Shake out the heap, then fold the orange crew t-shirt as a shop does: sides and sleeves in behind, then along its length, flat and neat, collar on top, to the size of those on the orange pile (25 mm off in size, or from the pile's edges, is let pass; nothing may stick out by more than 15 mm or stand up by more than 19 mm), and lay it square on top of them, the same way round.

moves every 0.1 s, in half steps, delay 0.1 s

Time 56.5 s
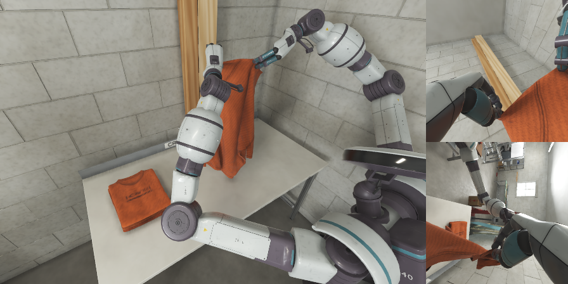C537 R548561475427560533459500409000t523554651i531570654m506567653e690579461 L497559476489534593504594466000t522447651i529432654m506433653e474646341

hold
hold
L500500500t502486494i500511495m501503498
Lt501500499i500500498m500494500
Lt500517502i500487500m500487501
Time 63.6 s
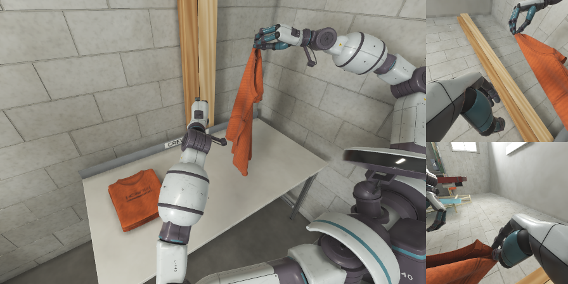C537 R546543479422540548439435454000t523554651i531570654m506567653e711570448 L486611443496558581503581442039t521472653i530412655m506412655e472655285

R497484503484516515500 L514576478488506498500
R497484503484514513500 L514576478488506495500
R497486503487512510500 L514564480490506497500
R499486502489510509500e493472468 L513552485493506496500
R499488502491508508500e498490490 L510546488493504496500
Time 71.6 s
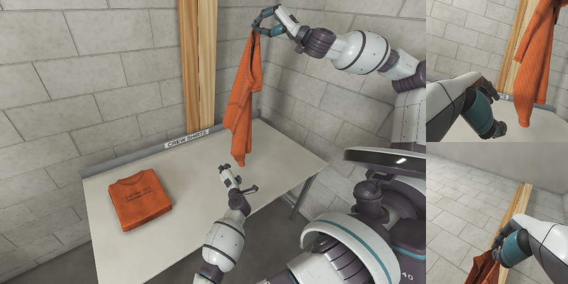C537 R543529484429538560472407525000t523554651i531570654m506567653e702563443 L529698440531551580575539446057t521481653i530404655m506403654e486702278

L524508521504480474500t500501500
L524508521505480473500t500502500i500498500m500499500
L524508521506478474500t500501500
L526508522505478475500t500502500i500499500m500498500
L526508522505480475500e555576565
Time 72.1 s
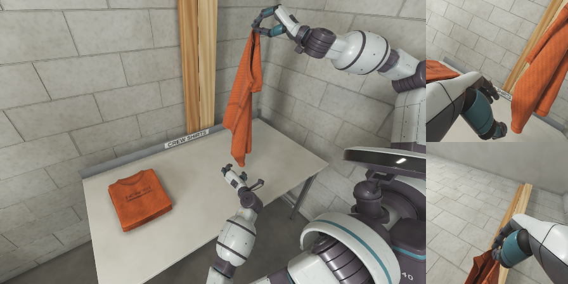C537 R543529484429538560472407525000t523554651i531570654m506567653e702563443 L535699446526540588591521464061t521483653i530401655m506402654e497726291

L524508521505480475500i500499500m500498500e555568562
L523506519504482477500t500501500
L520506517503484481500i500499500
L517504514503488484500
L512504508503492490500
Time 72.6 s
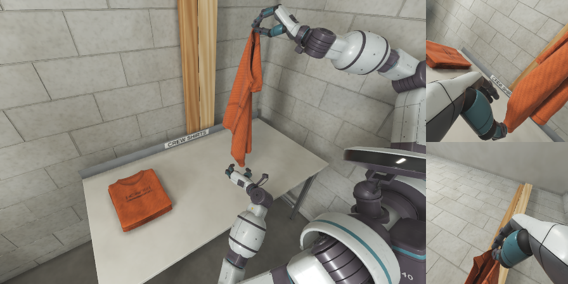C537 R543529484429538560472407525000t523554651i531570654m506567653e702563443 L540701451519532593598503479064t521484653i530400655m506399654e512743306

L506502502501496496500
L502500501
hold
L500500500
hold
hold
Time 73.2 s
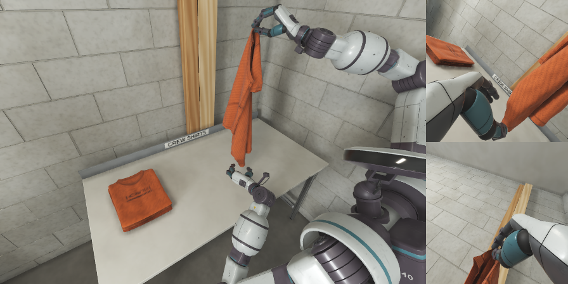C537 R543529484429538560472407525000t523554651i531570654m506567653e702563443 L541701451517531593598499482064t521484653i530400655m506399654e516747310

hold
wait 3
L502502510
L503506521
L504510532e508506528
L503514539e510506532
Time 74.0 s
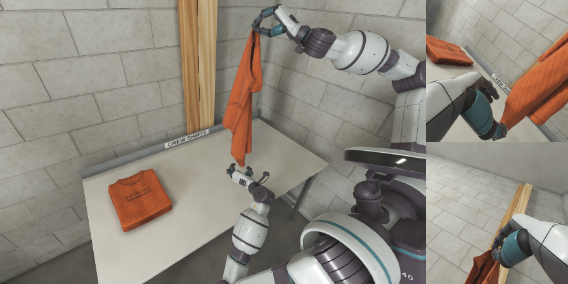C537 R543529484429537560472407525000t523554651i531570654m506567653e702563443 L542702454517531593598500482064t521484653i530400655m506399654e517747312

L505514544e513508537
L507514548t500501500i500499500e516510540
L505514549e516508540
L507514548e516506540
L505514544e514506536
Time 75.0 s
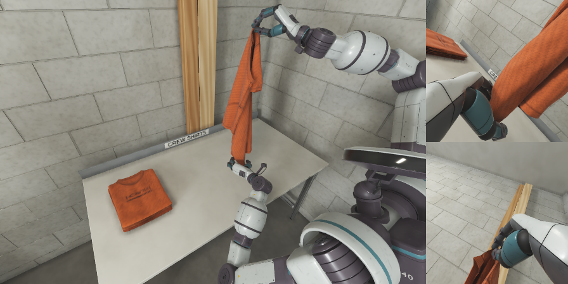C537 R543529484429538560472407525000t523554651i531570654m506567653e702563443 L545708475517531594598500483065t521485653i530399655m506399654e524750329

hold
Lt500498500i500502500m500502500
Lt500495500i500505500m500505500
hold
Lt500495500i500505500m500505500
Lt500501500i500501500m500500501
Lt500496500i500504500m500501500
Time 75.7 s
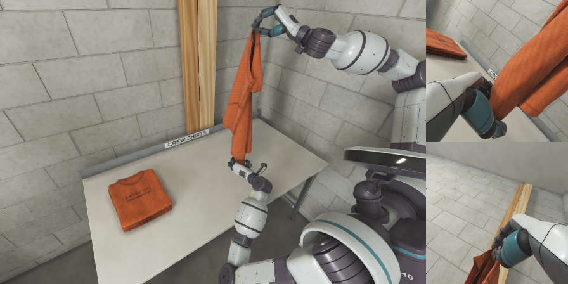C537 R543529484429537560472407525000t523554651i531570654m506567653e702563443 L545708475517531594598500483054t521480653i530405655m506405654e524750329

Lt500499500i500502500m500502500
Lm500502500
Lt500494499i500505499m500504499
Lt500499500i500502500m500501500
Lt500497500i500504500m500504500
Lt500496500i500504500m500504500
Lm500505500
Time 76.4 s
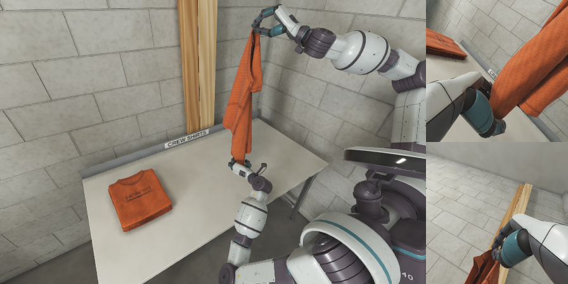C537 R543529484429537560472407525000t523554651i531570654m506567653e702563443 L545708475517531594598500483044t521475653i530411655m506410654e524750329

Lt500496500
Lt500496500i500503500
Lt501488498i500508499m500504499
Lt501481495i499513497m500507498
Lt502479494i499515496m500508498
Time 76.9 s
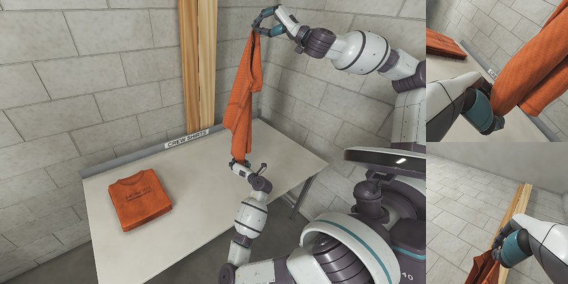C537 R543529484429537560472407525000t523554651i531570654m506567653e702563443 L545708475517531594598500483026t522464652i530420654m506416654e524750329

Lt501485496i500511497m500507499
Lt501491498i500507498m500505499
Lt500493498i500506498m500505499
Lt500492498i500508498m500504499
Li500509498m500504500
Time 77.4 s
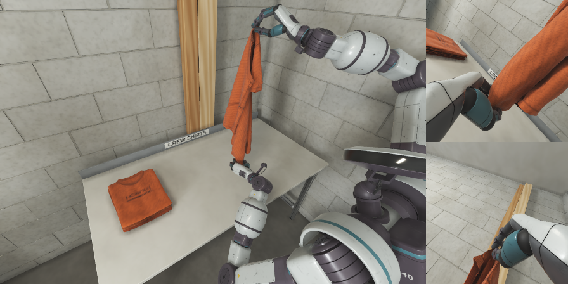C537 R543529484429537560472407525000t523554651i531570654m506567653e702563443 L545708475517531594598500483001t523449648i529429652m506426652e524750329

Lt500491498i500510498m500504500
Lt500490497i500511497m500505500
Lt500488496i500512496m500505499
Lt500487495i499513495m500505498
Lt500486495
hold
Li500514495m501504499
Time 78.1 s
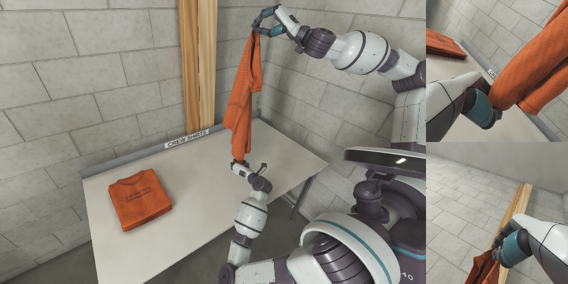C537 R543529484429537560472407525000t523554651i531570654m506567653e702563443 L545708475517531594598500483000t523449650i529430654m506430653e524750329

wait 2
Lt500485495m500505499
Lm500505498
Li499515495
Lt500484494m500505498
Li500516494
Li500516494m500505498
Lt501483493
hold
Li500517494
Lm501505498
Lt501482493
Lm500505498
hold
Lt501481493m500505498 B500503500
B500509500
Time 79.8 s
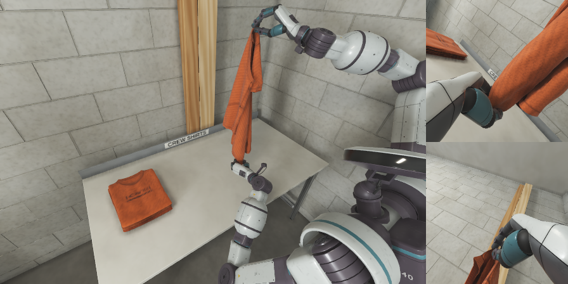C537 R543529484429537560472407525000t523554651i531570654m506567653e702563443 L545708475517531594598500483000t524450651i530431655m506433653e524750329

Li499517493m501505498 B500518501
B500525501
Lt501480492m500506497 B500530501
B500532501
B500531501
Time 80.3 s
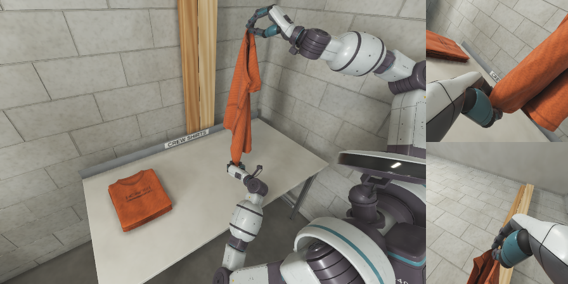C537 R535529479429537559472407524000t523554651i531570654m506567653e693563438 L536708470516531594599500483000t523450652i529430655m506433653e516750324

L502500501 B500527501
B500521501
B500513501
hold
hold
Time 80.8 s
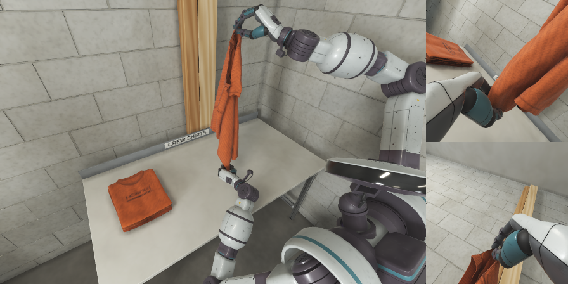C537 R522529471429538559471407524000t523554651i531570654m506567653e682563432 L524708462516531594599499483000t523450652i529430655m505433653e505750317

hold
hold
hold
hold
hold
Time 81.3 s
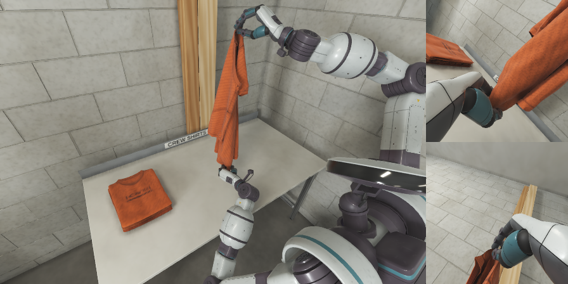C537 R524529472429537559472407524000t523554651i531570654m506567653e682563432 L525708463516531594599500483000t523450652i529430655m505433653e505750317

hold
hold
hold
hold
hold
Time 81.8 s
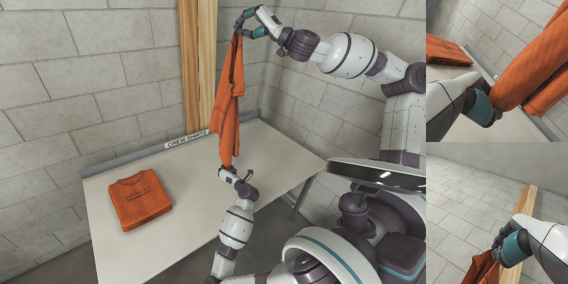C537 R523529472429537559472407524000t523554651i531570654m506567653e682563432 L525708463516531594599500483000t523450652i529430655m505433653e505750317

hold
hold
R512506505498498499500 L485486493502502504500
R524516512 L469470481504506508500
R538524520497496497500 L452454473504508514500e438460458
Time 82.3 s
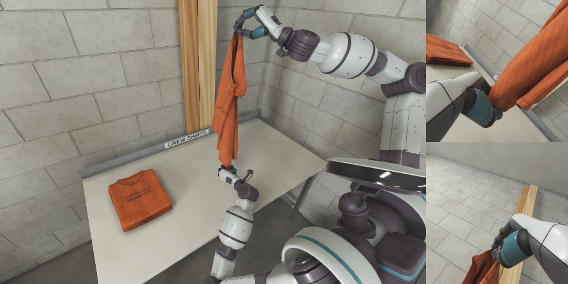C537 R524529472428538559471407525000t523554651i531570654m506567653e683563432 L524707462516531594599501483000t523450652i529430655m505433653e504750316

R544530522495496496500 L443446468506510518500e426448448
R550532524495494496500 L436438467507512519500m501505498e423438440
R552536526495494493500 L435432466509514521500e424434435
R553536527495494493500 L436428467507514522500e425426434
R552538526494494495500 L439430467507514522500e432424435
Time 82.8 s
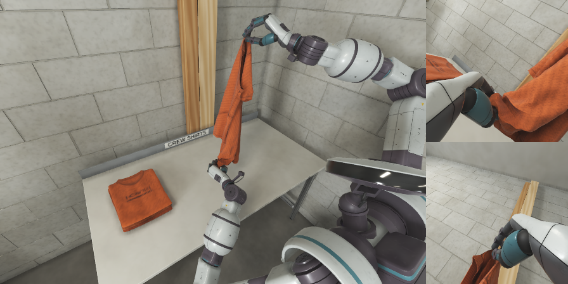C537 R535537477427542555467409526000t523554651i531570654m506567653e695569434 L509693455520528594595517474000t523450652i529430655m506433653e486736303

R550538524494494495500 L442428469509514521500e438422437
R549542523494494495500 L444428471509514521500
R547540522495494493500 L448426474507514522500
R546540520495494493500 L453426475507514522500
R541540519494494495500 L457426479507514522500e462422455
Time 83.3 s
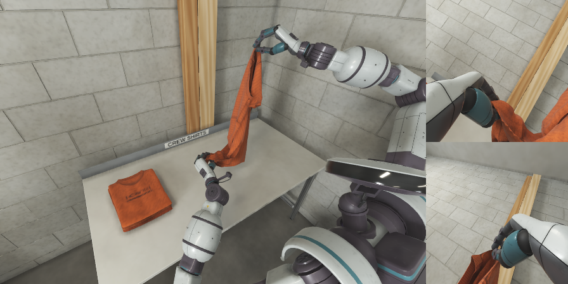C537 R548548483427548549462412528000t523554651i531570654m506567653e709577435 L495674448527527593586537465000t523450652i529430655m506434653e470716288

R540542518494494495500 L460428482509514521500e466424460
R537540515495494493500 L465426486509514521500e470428467
R532542514495494493500 L469428487509514521500e475432476
R529540512495494496500 L474424491507512522500e477434483
R526542509494494495500 L478426495509512521500e478436489
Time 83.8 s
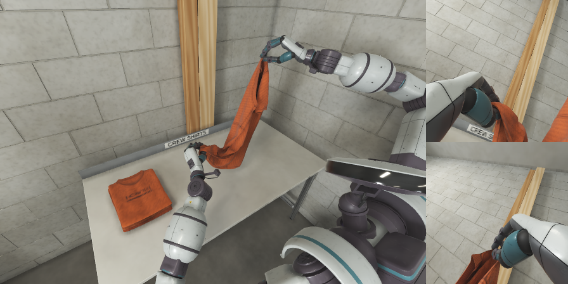C537 R559559487427553543456415530000t523554651i531570654m506566653e719583433 L485655443533526591572555458000t524450652i529430655m506434653e461697279

R525544508494494495500 L486422498509514521500e480438499
R522544505495494493500 L490424502509514521500e480438502
R517544504495494493500 L493422505509512518500e482440509
R516544503494494492500 L496422505509512518500e484444513
R514544502494494492500e515504489 L500422506510512516500e487446515
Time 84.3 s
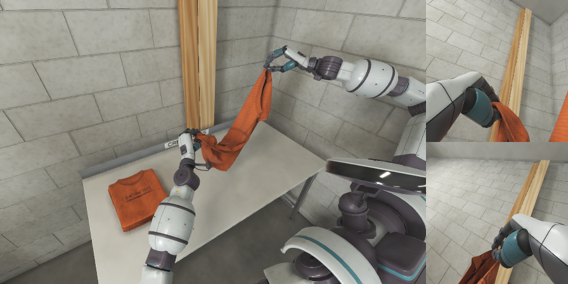C537 R565570488427558536451419531000t523554651i531570654m506566653e725586431 L481635444539525589556570456000t524450652i528430655m506434653e456680279

R514544502495494493500e515506492 L499422507510510516500e486444517
R514546502495494493500 L502422510508510515500i501518493
R514546502494496492500 L505422512508510515500
R513544500494496492500 L507422511508510515500
R511544499495494493500 L507424511508510515500
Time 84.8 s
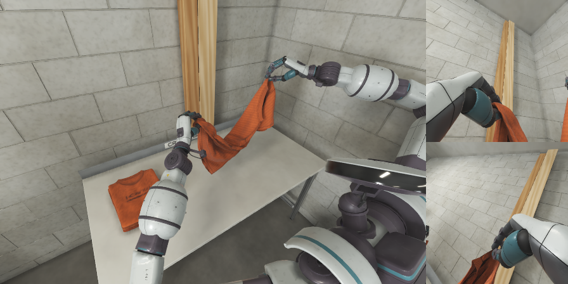C537 R569583488429564529444423533000t523554651i531570654m506566653e729587428 L482615446544524587540581457000t525450652i531431655m506434653e452665283

R513544500495494493500 L510424513508510515500
R514546502495494493500 L513426516508510515500
R513546500495494493500 L516422519510510516500
R512550502494494492500 L519420518510510516500
R510550498494494492500 L522418521508512515500
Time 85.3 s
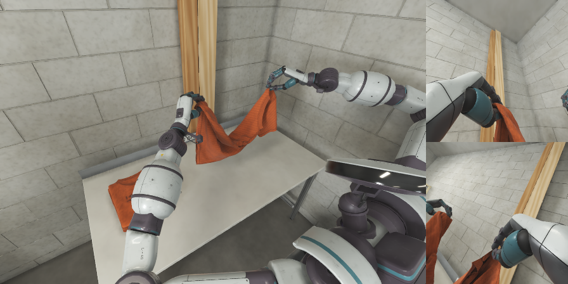C537 R572595488432569523438428533000t523554651i531570654m506566653e732595431 L485595449548523584525589461000t525451652i531431655m506434653e451647290

R510550498495494493500 L522416521508512515500
R510548498495494493500 L526416525510510516500
R510550501495494493500 L529416527510510516500
R510550501495494493500 L532416530510510516500
R508552499494496492500 L537416531508510515500m500505498
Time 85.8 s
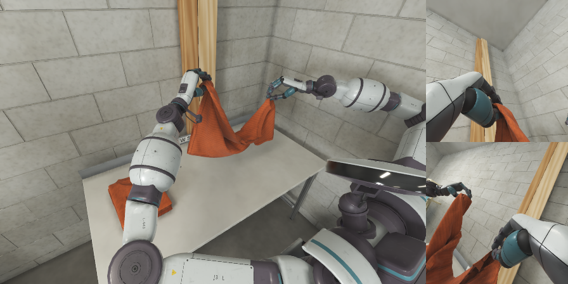C537 R575608487435575516432434533000t523554651i531570654m506566653e735604435 L492574455554524581508594467000t525451652i531431655m506434653e453629301

R508552496494496492500 L542416533508510515500
R507552495495494493500 L544414535510510516500
R507548495494494495500 L543418536510510516500
R505546497494494495500 L544426535508508512500
R503538497497496495500 L539438531508506509500
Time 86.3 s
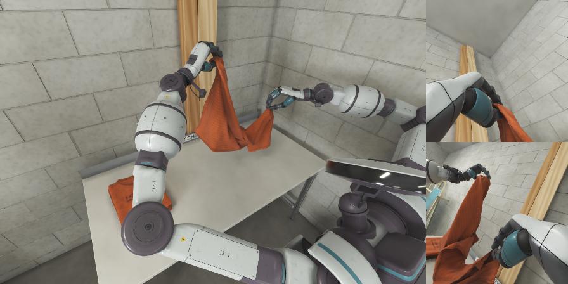C537 R577622486439579509427440533000t523554651i531570654m506566653e736611438 L502552464558525577491596475000t525451652i531431655m506435653e459613317

R503530497498496496500 L530452523506504508500
R501516496 L518468513
R500506497498500499500 L507486504502502501500
R498500499
hold
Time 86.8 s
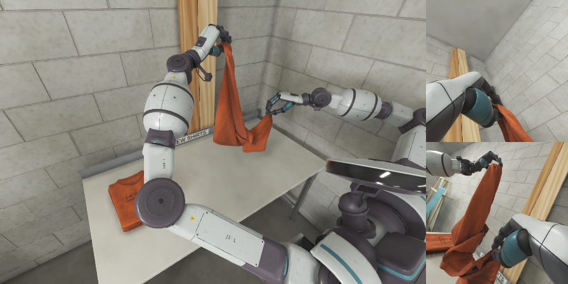C537 R578628485441581506425443532000t523554651i531570654m506566653e737614439 L510541469560526576484597480000t525451652i531431655m506435653e463606327

hold
hold
L500500500
hold
hold
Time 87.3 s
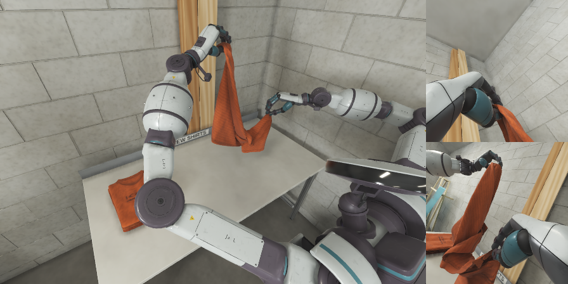C537 R577628485441581506425443532000t523554651i531570654m506566653e737614439 L509541469560526576484597480000t525451652i531431655m506435653e463606327

hold
L500500500
hold
R500504500
R497518497500498500500
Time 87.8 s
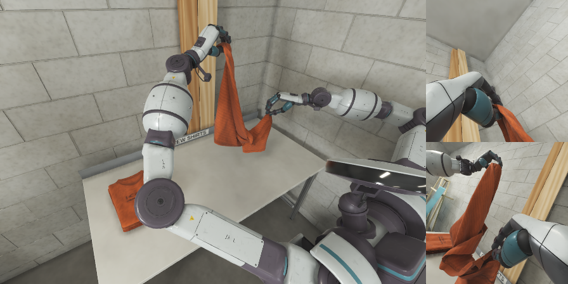C537 R577628485441581506425443532000t523554651i531570654m506566653e737614439 L509541469560526576484597480000t525451652i531431655m506435653e463606327

R492534494
R488552492500498503500
R485564490500496503500
R485572490500496503500
R483574489502496501500
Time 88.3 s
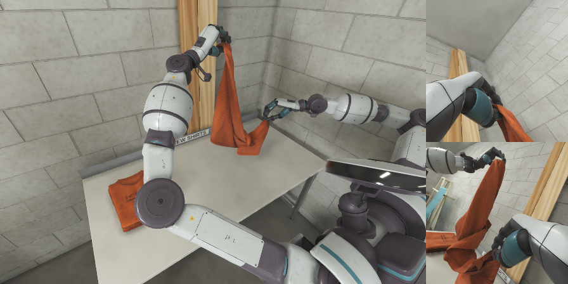C537 R575638484440580505425442531000t523554651i531570654m506566653e736616440 L509541469560526576484597480000t525451652i531431655m506435653e463606327

R483576489500496503500
R482576490500496503500
R482578490500496503500
R483576489503496503500
R485570490502496501500
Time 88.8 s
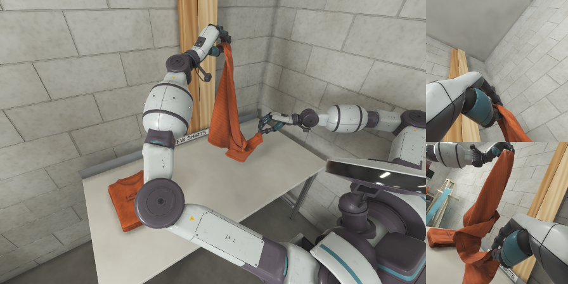C537 R570658481438579504425440527000t523554651i531570654m506566653e733619444 L509541469560526576484597480000t525451652i531431655m506435653e463606327

R487560491500496503500
R490548494
R492534494502498501500
R495516496
hold
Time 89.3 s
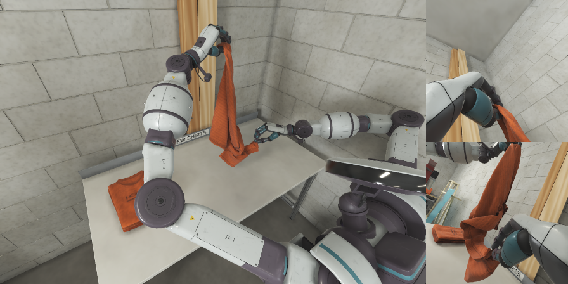C537 R567672479437578503425438525000t523554651i531570654m506566653e729621448 L509541469560526576484597480000t525451652i531431655m506435653e463606327

hold
R501500498
hold
hold
hold
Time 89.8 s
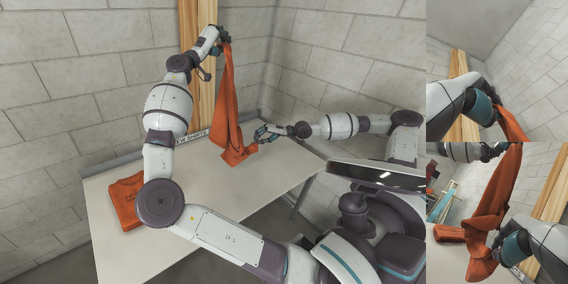C537 R567673479437578503425438524000t523554651i531570654m506566653e729621448 L509541469560526576484597480000t525451652i531431655m506435653e463606327

hold
Rt501515494i498487495m500496498
Rt500501498i499497498m500505500
Rt499483502i499511500m500513501
Rt499474502i500517500m500519501
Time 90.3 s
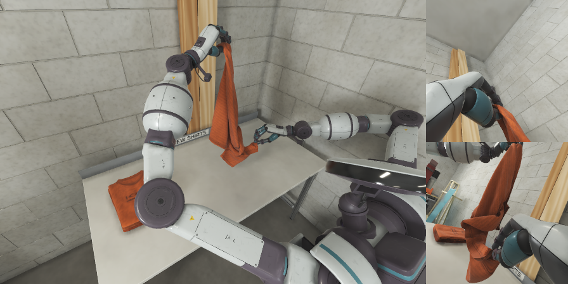C537 R567673479437578503425438524000t522554651i530571654m506568653e729621448 L509541469560526576484597480000t525451652i531431655m506435653e463606327

Rt499476502i500517501
Rt499488501i500509501m500509501
Ri500502500
hold
hold
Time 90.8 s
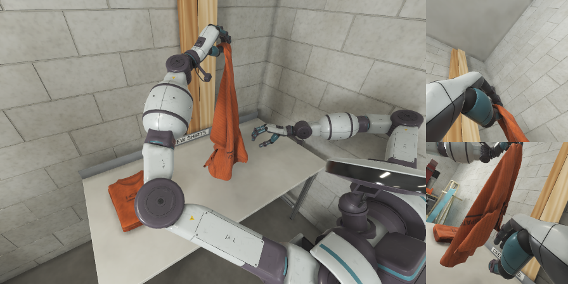C537 R567673479437578503425438524040t521527653i530588655m506588655e729621448 L509541469560526576484597480000t525451652i531431655m506435653e463606327

hold
hold
hold
hold
hold
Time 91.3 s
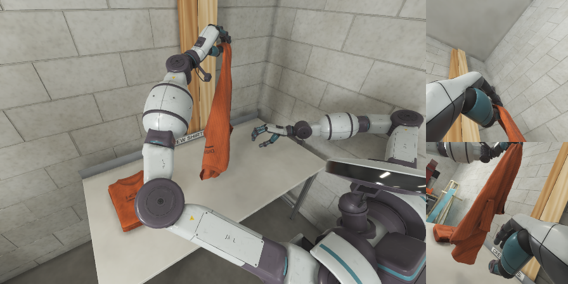C537 R567673479437578503425438524040t521527653i530588654m506588655e729621448 L509541469560526576484597480000t525451652i531431655m506435653e463606327

R505496497499498502500i500501500m500501500
R517490499t500499500
R533486502500496503500i500502500m500502500
R538478498500494506500
R544478498500494506500t500498500i500502500m500502500
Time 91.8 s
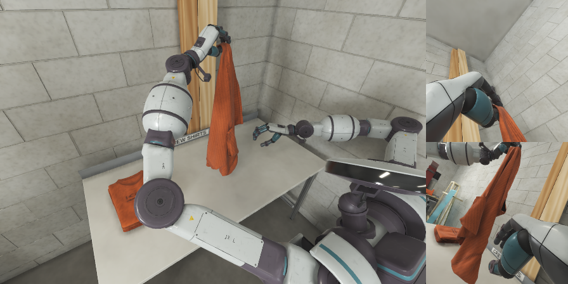C537 R570671479436577502425438523042t521527653i530589654m506589655e734633447 L509541469560526576484597480000t525451652i531431655m506435653e463606327

R542474497502494507500
R536474494500494506500t500497500i500502500m500502500
R534478494500494506500t501499500i500501500m500501500
R527482496t501498500i500502500m500502500
R521490500500496503500
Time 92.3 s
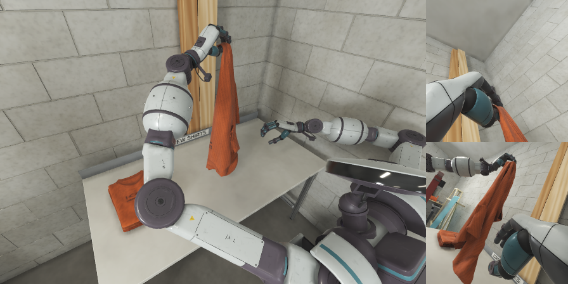C537 R580665477433574499427434518047t521524653i530592654m506592655e744646440 L509541469560526576484597480000t525451652i531431655m506435653e463606327

R511494499
Rt500499500
hold
hold
hold
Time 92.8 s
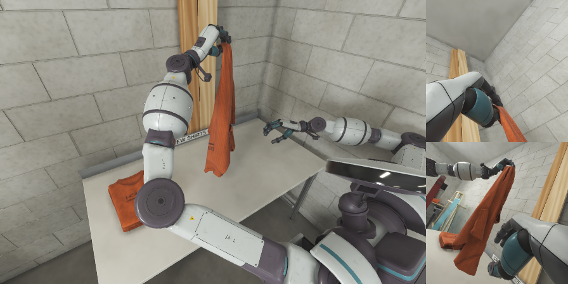C537 R583663477432573498428433517050t522523653i530593654m506593655e746647438 L509541469560526576484597480000t525451652i531431655m506435653e463606327

hold
hold
hold
R500498500
hold
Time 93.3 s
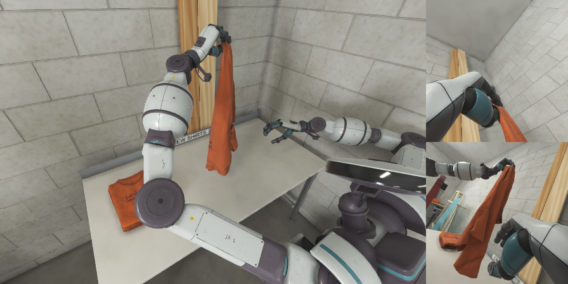C537 R583663477432573498428433517050t522523653i530593654m506593655e746647438 L509541469560526576484597480000t525451652i531431655m506435653e463606327

hold
hold
hold
hold
hold
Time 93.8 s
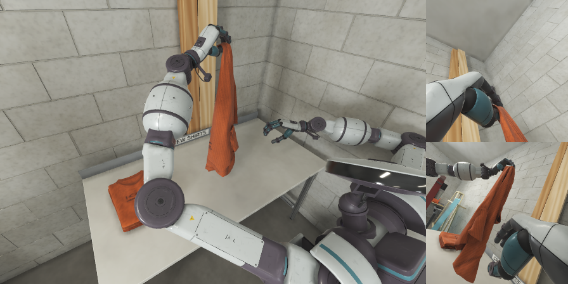C537 R583663477432573498428433517050t522523653i530593654m506593655e746647438 L509541469560526576484597480000t525451652i531431655m506435653e463606327

hold
hold
hold
hold
hold
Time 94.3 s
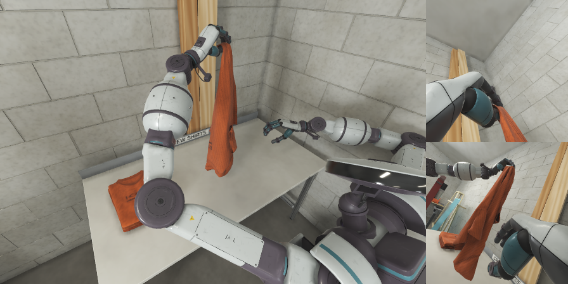C537 R583663477432573498428433517050t522523653i530593654m506593655e746647438 L509541469560526576484597480000t525451652i531431655m506435653e463606327

hold
hold
hold
hold
hold
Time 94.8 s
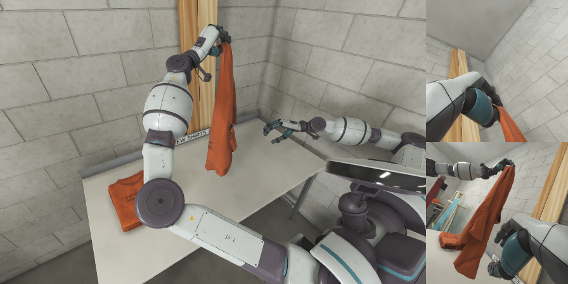C537 R583663477432573498428433517050t522523653i530593654m506593655e746647438 L509541469560526576484597480000t525451652i531431655m506435653e463606327

hold
hold
hold
hold
hold
